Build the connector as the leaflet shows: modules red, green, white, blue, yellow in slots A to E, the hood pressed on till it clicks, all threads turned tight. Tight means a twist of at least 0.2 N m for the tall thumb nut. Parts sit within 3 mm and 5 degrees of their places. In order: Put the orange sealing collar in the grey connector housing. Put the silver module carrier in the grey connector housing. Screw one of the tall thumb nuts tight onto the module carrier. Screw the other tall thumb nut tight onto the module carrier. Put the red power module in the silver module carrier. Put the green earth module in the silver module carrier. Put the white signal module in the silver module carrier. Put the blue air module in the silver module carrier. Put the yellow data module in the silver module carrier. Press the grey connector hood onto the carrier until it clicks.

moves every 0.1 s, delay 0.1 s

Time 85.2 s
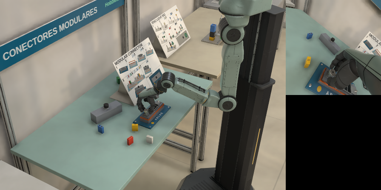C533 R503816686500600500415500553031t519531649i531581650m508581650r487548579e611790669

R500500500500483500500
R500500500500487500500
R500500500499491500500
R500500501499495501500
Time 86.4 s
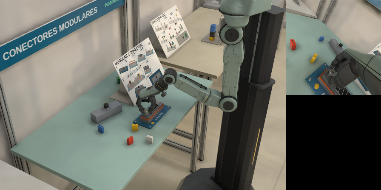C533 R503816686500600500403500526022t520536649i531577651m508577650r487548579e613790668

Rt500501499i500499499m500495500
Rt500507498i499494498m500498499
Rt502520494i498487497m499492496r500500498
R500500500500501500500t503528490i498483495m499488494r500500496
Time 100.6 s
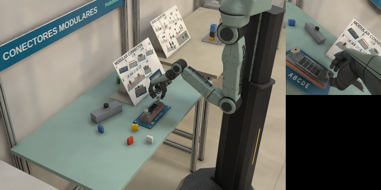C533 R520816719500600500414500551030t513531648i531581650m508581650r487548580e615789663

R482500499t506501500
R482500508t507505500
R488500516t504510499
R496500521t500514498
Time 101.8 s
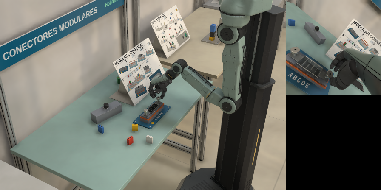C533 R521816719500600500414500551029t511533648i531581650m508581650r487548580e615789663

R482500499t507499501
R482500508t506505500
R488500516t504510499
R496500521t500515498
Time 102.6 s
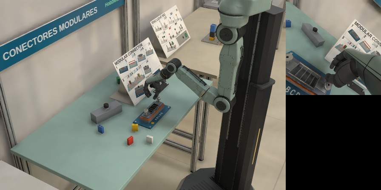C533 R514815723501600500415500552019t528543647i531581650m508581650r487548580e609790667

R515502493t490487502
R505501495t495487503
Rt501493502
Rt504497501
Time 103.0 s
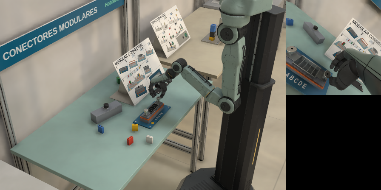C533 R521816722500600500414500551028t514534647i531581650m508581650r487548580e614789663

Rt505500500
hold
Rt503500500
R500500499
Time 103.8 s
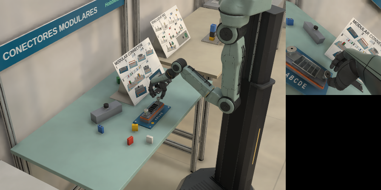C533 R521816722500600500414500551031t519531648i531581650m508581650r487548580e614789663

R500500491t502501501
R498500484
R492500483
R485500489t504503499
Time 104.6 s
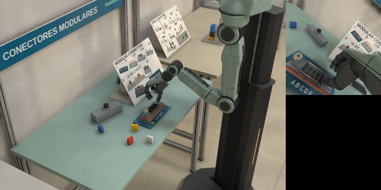C533 R514816717500600500414500551035t525527650i531581650m508581650r487548580e611790666

R509500518t492504498
R517500513t490499499
R521501503t490493501
R519502493t493489502
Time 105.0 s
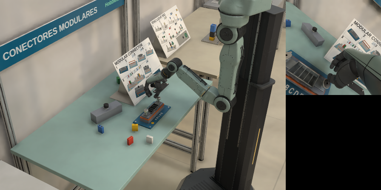C533 R515816724500600500414500551019t522543646i531581650m508581650r487548580e609790667

R512502484t497488503
R502500481t500492502
R492500484t502495501
R485500490t503498501
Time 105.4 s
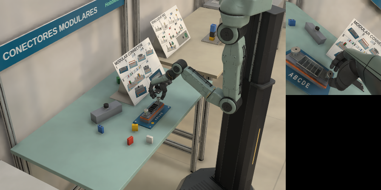C533 R521816719500600500414500551032t515529649i531581650m508581650r487548580e616789663

R483500500t503501500
R483500508t504505500
R489500516t502510499
R496500521t499514498
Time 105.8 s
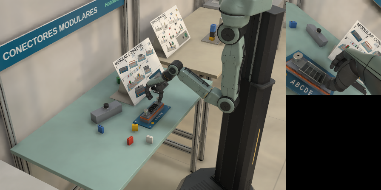C533 R514816717501600500414501551043t521519650i531581650m508581650r487548580e612790666

R506500520t493517498
R514500518t488519497
R521500510t483511498
R523503498t482496500
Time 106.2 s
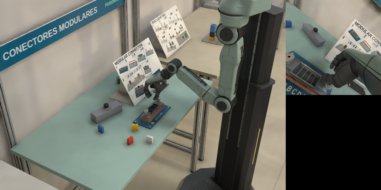C533 R514816723500600500415500552019t533542646i531581650m508581650r487548580e609790666

R516503486500499500500t488489502
R504501479t494487503
R492501482t499490502
R484501489t504493502
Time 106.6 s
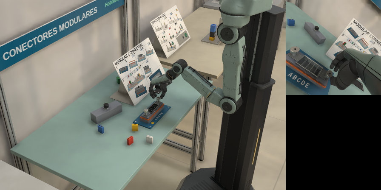C533 R521816719500600500414500552026t510536647i531581650m508581650r487548580e616789663

R481500500t507498501
R482500508t510504501
R488500515t509512500
R494500521t505518498
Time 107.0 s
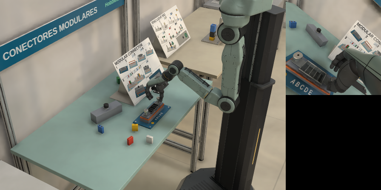C533 R515816717501600500414501551046t516516650i531581650m508581650r487548580e612790666

R504500521t498523497
R512499518t494526497
R517499511t486526496
R517499504t478526496
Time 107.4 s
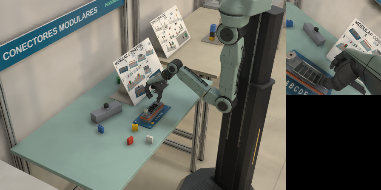C533 R516817721500600499415501552042t539519649i531581650m508581650r487548580e611790666

R511499497t478525496
R501499491t482525494
R490499488t493518494
R482499489
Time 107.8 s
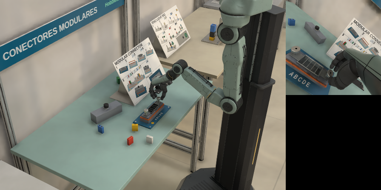C533 R521817719500600500414500552026t514536648i531581650m508581650r487548580e616789662

R478498498t505513497
R477498506t513515498
R482498514t518520498
R488498519t522527498
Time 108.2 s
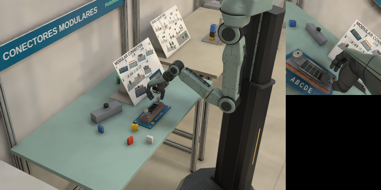C533 R516817718501600500414501552039t499523646i531581650m508581650r487548580e613789665

R497499516t525529497
R511501510t515507500
R519499501t502488503
R520498495t497483504
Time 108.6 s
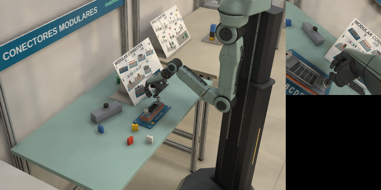C533 R515817724500600500414500551012t523549644i531581650m508581650r487548580e610790666

R513501494t497480505
Rt500480504
Rt501488502
Rt500498500
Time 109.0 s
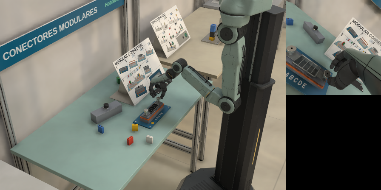C533 R521816722500600500414500551031t519530649i531581650m508581650r487548580e614789663

Rt500503500
Rt500505499
hold
hold
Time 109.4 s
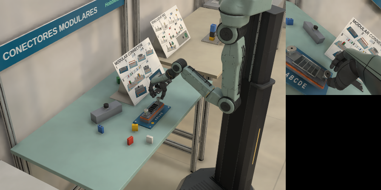C533 R521816722500600500414500551032t519529649i531581650m508581650r487548580e614789663

R499500501
R500500501
hold
hold
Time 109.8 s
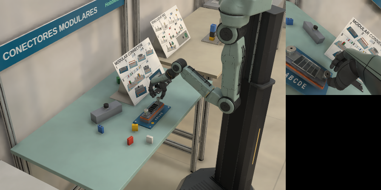C533 R521816723500600500414500551031t519530649i531581650m508581650r487548580e614789663

R500500491
R500500483500499500500
R501500486500493500500
R503500494500487500500t503501500
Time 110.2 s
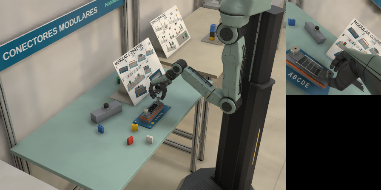C533 R521816719500600500414500551032t517530649i531581650m508581650r487548580e616789662

R503500498500484500500
R502500499499482500500t500501500
R501500499499481500500
R501500500500481500500
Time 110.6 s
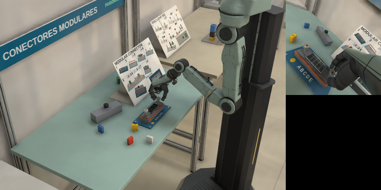C533 R522816717500600500404500529031t520531649i531581650m508581650r487548580e615789662

R500500500500482500500
R500500500500482500500
R500500501499482500500
R500500501499483500500
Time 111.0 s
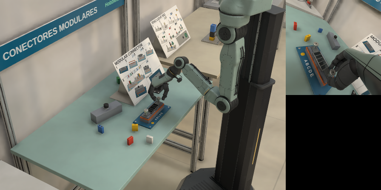C533 R522816717500600501400500501030t519531649i531581650m508581650r487548580e610790665

R500500500500489500500
hold
R500499500
hold
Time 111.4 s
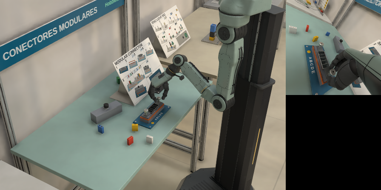C533 R522816717499600500401500484030t519531649i531581650m508581650r487548580e607790668

hold
hold
R499501500
R499501499
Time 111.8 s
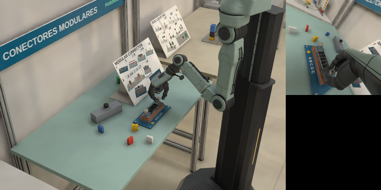C533 R522816717500600500401500484030t519531649i531581650m508581650r487548580e606790668

hold
hold
hold
Rt500503500i500498500m500496500
Rt500504500i500496500m500494500
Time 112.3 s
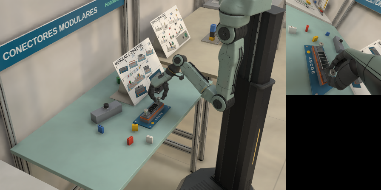C533 R522816717500600500401500484030t519532649i531581650m508581650r487548580e606790668

Rt500504500
Rt500504500i500496500m500494499
Rt500504500i500496500m500494499
Rt500499500i500496500m500495500
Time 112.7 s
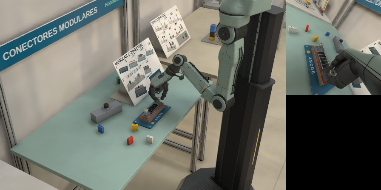C533 R522816717500600500401500484019t519536649i531576650m508574650r487548580e606790668

Rt500506498i499498499m500497499
Rt502520494i499492497m499492496r500500497
Rt504533488i498486495m499486493r500500496
Rt504535486i498484494m499485492
R500499500500504500500t504534486i497483494m499484492r500500497
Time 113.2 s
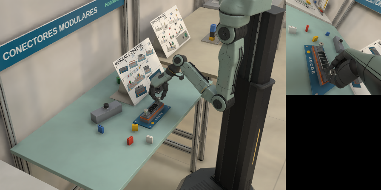C533 R522817717500600500401500484015t519539648i531574649m508571649r487549576e606790668

R500499500500512500500r500500497
R500499499500517500500r500500497
R500499499500518500500r500501497
R499499500500518500500r500501497
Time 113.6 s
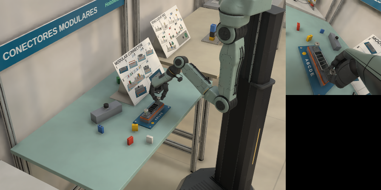C533 R522817717500600500400500503014t519539648i531574649m508571649r487549573e609790666

R499499500500518500500
R499499500501518500500t505534486r500501497
R499499500501518500500
R499499500500518500500
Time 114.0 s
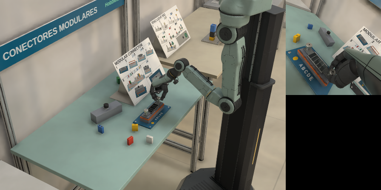C533 R522817717500600500405500530014t519539648i531574649m508570649r487550569e614789662

R499499500500518500500i497483494r500501499
R499499500501518501500
R499499500501518501500
R499499500500518500500
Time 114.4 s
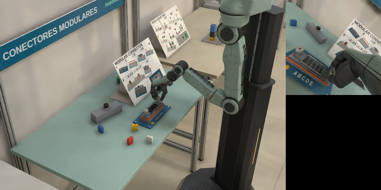C533 R522817717500600500417500555014t519539648i530574649m508570649r487551568e618789661

R499499501500518500500
R499499501500518500500
R499499501500519500500
R498499501501519500500
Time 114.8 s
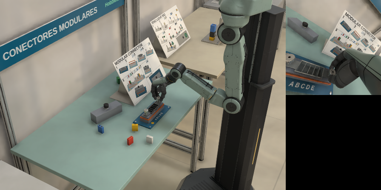C533 R522817717500600499435500576014t519539648i530574649m508570649r487551568e619789663

R498499501501518499500
R498499501500518499500
R498499501500518500500
R499499502500514500500
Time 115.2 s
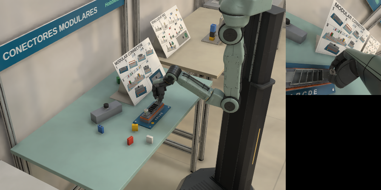C533 R522817717500600500459500591014t519539648i530574649m508570649r487551568e616789666

R499499502500507500500t506535485i498483494m500487494
hold
hold
R500500501
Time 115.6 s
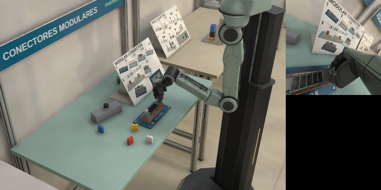C533 R522817717500600500468500595014t519539648i531574649m509570649r487551568e614789667

hold
hold
hold
R500500500
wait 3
Rt506532488
R499500501t503516495i498492497m499494497
R498499502t499500500i500500501m500499500
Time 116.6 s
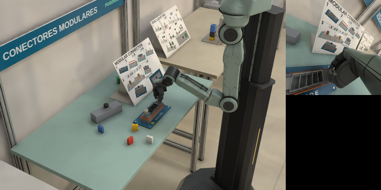C533 R523817717500600500468500595014t519539648i531574650m509570649r487551568e614789667

Rt500500499i500501500m500501500
Ri500501500
Rt500501499i500502499m500501499
Ri500502500m500502500
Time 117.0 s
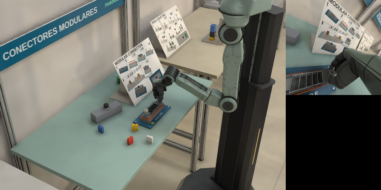C533 R522816717500600500467500595018t518535648i531575650m509571649r487551568e614789667

Rt501498500i500505500m500507500r500499501
Rt501495500i500506500m500510500r500498506
Rm500507500
Ri500501501m500503501r500499507
